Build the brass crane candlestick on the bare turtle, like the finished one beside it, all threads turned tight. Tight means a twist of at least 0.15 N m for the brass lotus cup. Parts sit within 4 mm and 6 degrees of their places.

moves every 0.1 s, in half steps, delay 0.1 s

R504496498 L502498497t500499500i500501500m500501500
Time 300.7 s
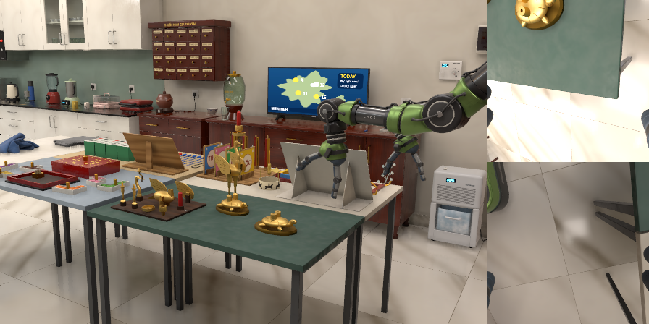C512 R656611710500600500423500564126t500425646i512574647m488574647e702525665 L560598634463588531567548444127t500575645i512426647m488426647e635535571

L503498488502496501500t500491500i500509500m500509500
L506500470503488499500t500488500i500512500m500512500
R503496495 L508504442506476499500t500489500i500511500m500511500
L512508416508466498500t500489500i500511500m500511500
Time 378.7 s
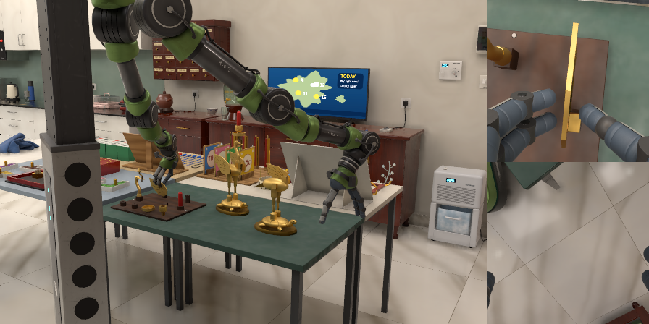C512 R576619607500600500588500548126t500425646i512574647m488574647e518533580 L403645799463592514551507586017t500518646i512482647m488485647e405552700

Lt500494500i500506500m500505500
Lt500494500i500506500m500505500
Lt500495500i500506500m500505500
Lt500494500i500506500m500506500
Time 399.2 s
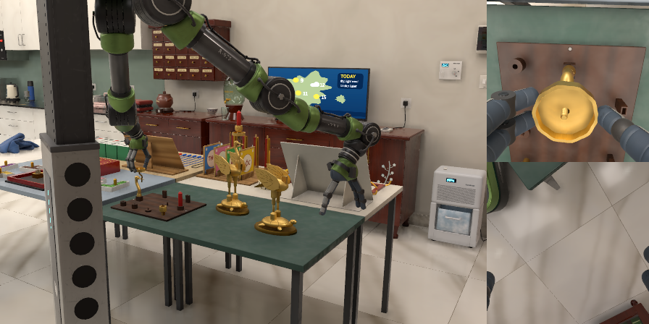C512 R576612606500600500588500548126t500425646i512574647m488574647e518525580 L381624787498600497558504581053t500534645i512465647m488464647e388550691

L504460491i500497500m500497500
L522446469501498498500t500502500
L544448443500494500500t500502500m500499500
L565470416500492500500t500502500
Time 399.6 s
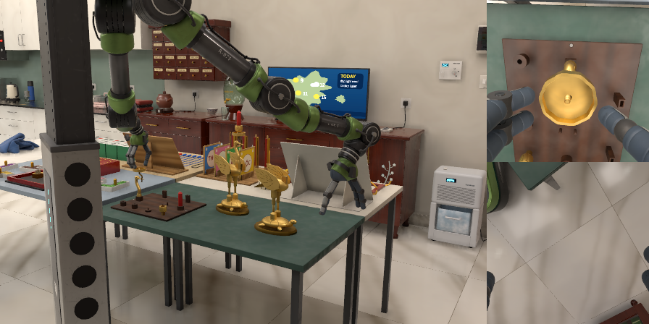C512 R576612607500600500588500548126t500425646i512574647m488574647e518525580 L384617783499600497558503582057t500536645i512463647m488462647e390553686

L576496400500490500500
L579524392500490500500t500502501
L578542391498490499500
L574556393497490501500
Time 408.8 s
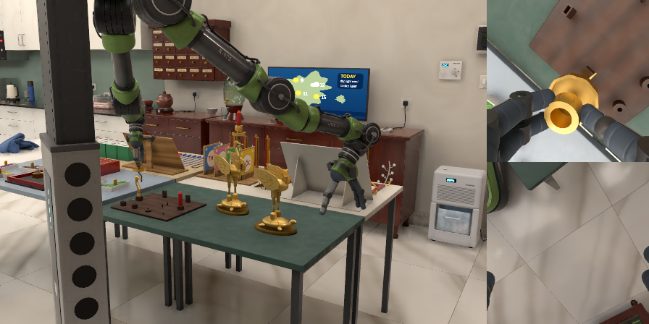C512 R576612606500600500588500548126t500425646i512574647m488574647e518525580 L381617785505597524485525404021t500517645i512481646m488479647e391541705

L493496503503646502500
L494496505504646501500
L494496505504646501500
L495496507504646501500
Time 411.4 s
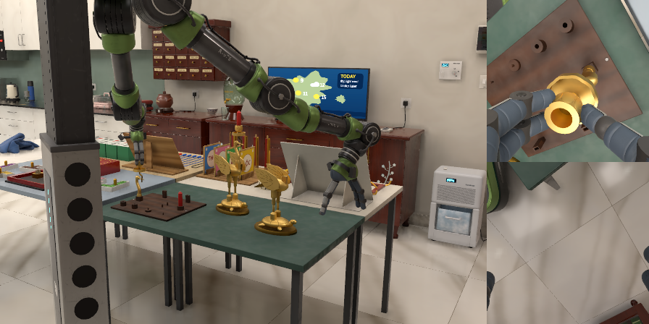C512 R576612606500600500588500548126t500425646i512574647m488574647e518525580 L380617787508597477467525591022t500518645i512480646m488479647e391546699

L498496496498466499500t500501500i500498500m500498500
L496496495498440499500t500502499i500497499m500497499
L496496495498408499500t500503499i500496499m500497499
L496498495498382499500t500506500i500495500m500496500
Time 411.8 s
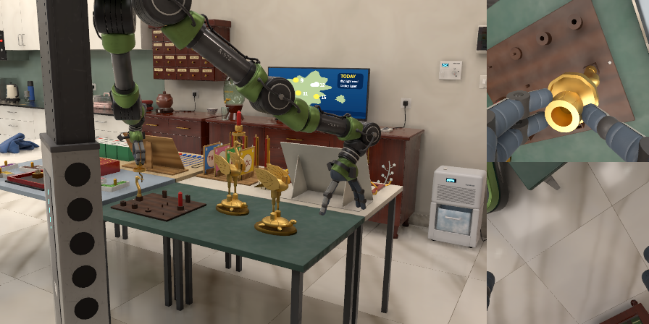C512 R576612606500600500588500548126t500425646i512574647m488574647e518525580 L380616787515597479444526578028t500521645i512477646m488476646e391545699

L497498493498366499500t500506500m500498500
L496498492500358500500i500498500
L496498492499356502500t500502500
L497496493499356502500
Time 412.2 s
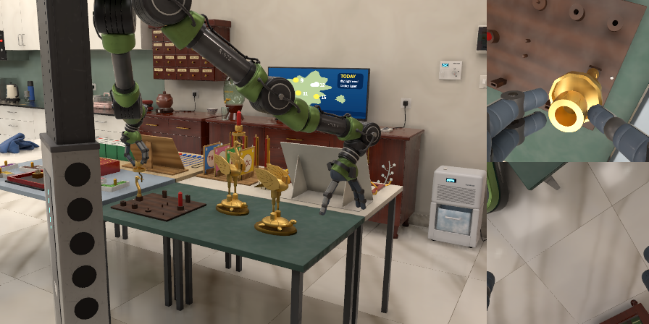C512 R576612606500600500588500548126t500425646i512574647m488574647e518525580 L380617786527596496405527516036t500527645i512474646m488474647e392544700

L499496494499356502500
L500496493499358502500
L502498494499358502500
L502498494500358500500
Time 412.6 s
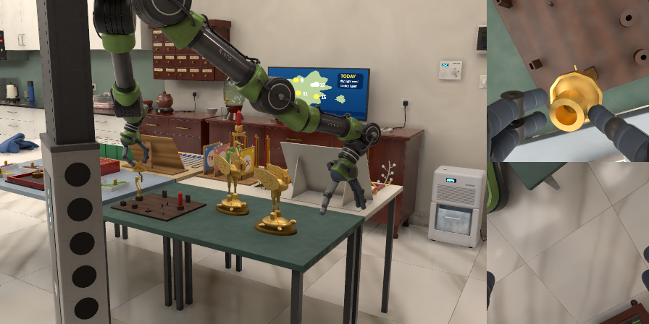C512 R576612606500600500588500548126t500425646i512574647m488574647e518525580 L380616786521596516424526441036t500527645i512474646m488474647e391543702

L502498494500356500500
L502498494500356500500
L503496495500358500500
L504496498500358500500
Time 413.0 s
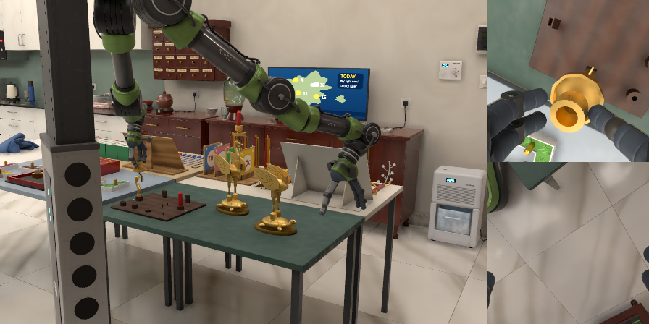C512 R576612606500600500588500548126t500425646i512574647m488574647e518525580 L381616786499596527501527404036t500527645i512474646m488474647e391542703

L504496498498358499500
L503498499498356499500
L503498499499356497500
L503498499501356498500
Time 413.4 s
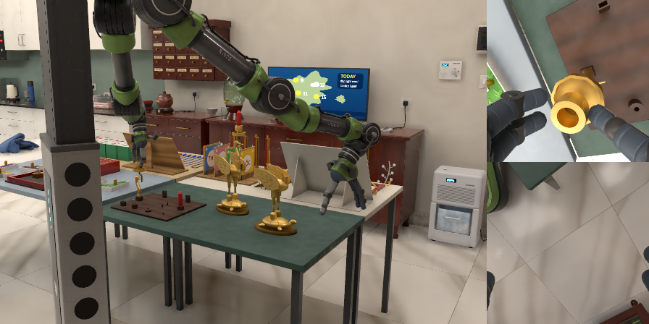C512 R576612606500600500588500548126t500425646i512574647m488574647e518525580 L381616786482596519564526428036t500527645i512474646m488474647e390542703

L503498499501356498500
L500498500500356500500
L500498500500356500500
L499498502500358500500
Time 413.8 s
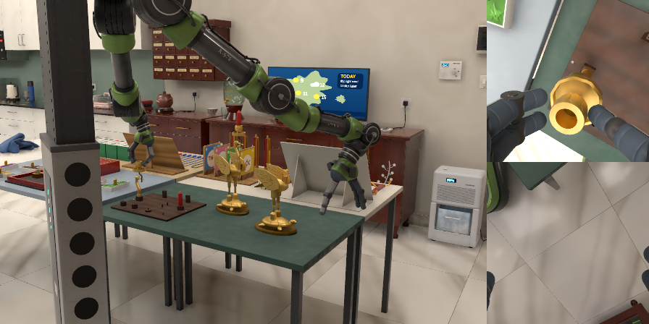C512 R576612606500600500588500548126t500425646i512574647m488574647e518525580 L381616786473596500596527498036t500527645i512474646m488474647e390543702

L499498502501358498500
L497498501501358498500
L497498501503358499500
L496496499503360499500
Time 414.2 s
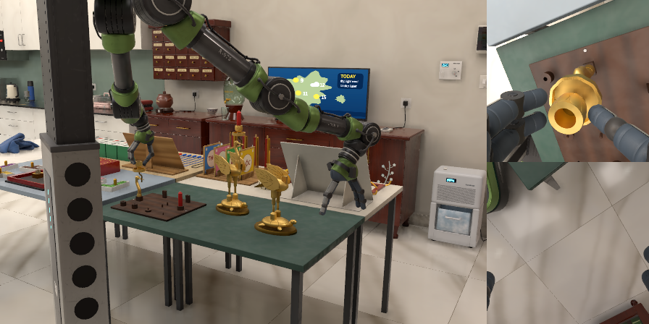C512 R576612606500600500588500548126t500425646i512574647m488574647e518525580 L381617786482596480567527569036t500527645i512474646m488474647e390544700

L497496501503374499500
L497498501503396499500
L498498499500434500500
L498498499500466500500
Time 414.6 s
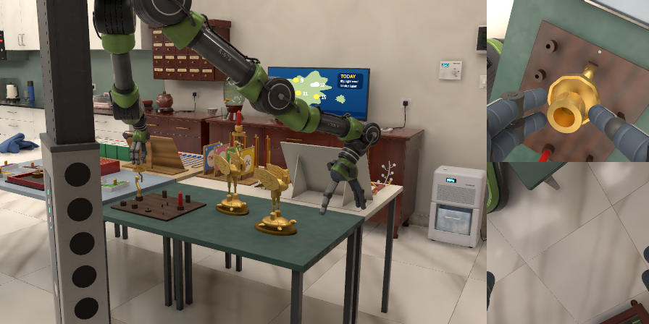C512 R576612606500600500588500548126t500425646i512574647m488574647e518525580 L381616787497597474513526596036t500527645i512474646m488474647e391545699

hold
hold
hold
hold
L501498496500506500500t500493500i500507500m500508500
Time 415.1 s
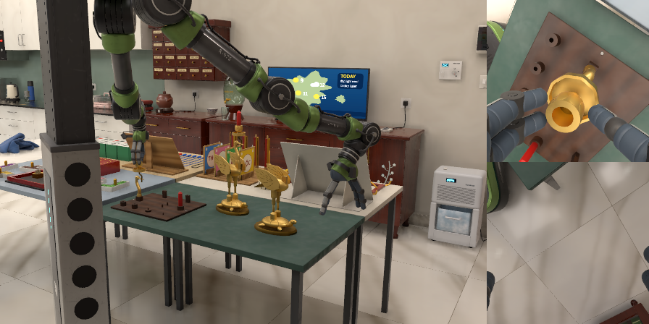C512 R576612606500600500588500548126t500425646i512574647m488574647e518525580 L381616787498597474508526596036t500527645i512474646m488474647e391545699

L502498497500514500500t500489500i500511500m500512500
L502498497500536500500t500490500i500511500
L502498497500560500500t500496498i500502499m500503498
L503498495500592500500t500487494i500508496m500510495
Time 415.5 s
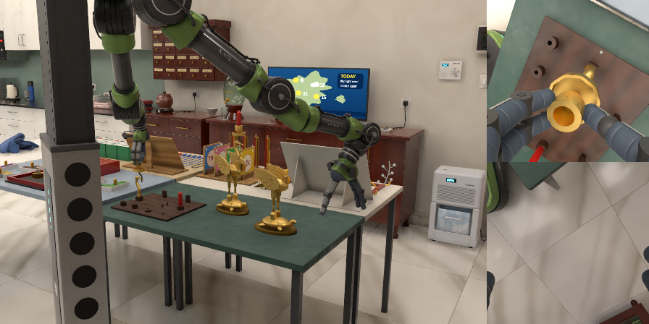C512 R576612606500600500588500548126t500425646i512574647m488574647e518525580 L381616787492596475530526592024t500520645i512480647m488480647e391545699

L503500495500618500500t500477488i500516493m500518492
L503498495501634498500t500477488i500517493m500519492
L502496494501642498500t500476489i500519493m500521492
L502496494501644498500
